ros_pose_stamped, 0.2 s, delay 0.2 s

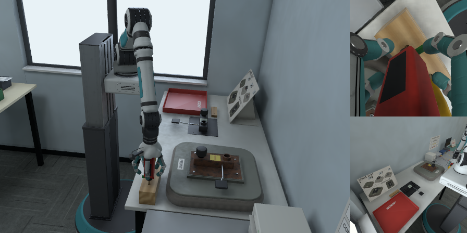R 254 -477 143, 0 1 -100, 2 100 1, 69, tips 0 -43 147, 40 -13 147, 25 34 146, -25 34 147, -40 -13 147. Base. Camera 403 -1528 948, -4 89 -45, 100 8 5
pose: {position: {x: 0.2539, y: -0.4766, z: 0.1431}, orientation: {x: -0.012, y: -1.000, z: -0.004, w: 0.002}}
gripper: {position: 0.0686}
thumb: {thumb_x: 0.0000, thumb_y: -0.0425, thumb_z: 0.1467}
index: {index_x: 0.0399, index_y: -0.0128, index_z: 0.1467}
middle: {middle_x: 0.0249, middle_y: 0.0344, middle_z: 0.1465}
ring: {ring_x: -0.0245, ring_y: 0.0339, ring_z: 0.1467}
little: {little_x: -0.0403, little_y: -0.0129, little_z: 0.1467}
base: {forward: 0.0000, left: 0.0000, turn_left: 0.000}

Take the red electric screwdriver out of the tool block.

pose: {position: {x: 0.2537, y: -0.4768, z: 0.1418}, orientation: {x: -0.012, y: -1.000, z: -0.002, w: 0.001}}
gripper: {position: 0.0664}
thumb: {thumb_x: 0.0000, thumb_y: -0.0405, thumb_z: 0.1467}
index: {index_x: 0.0379, index_y: -0.0128, index_z: 0.1467}
middle: {middle_x: 0.0239, middle_y: 0.0334, middle_z: 0.1465}
ring: {ring_x: -0.0235, ring_y: 0.0319, ring_z: 0.1467}
little: {little_x: -0.0383, little_y: -0.0129, little_z: 0.1467}
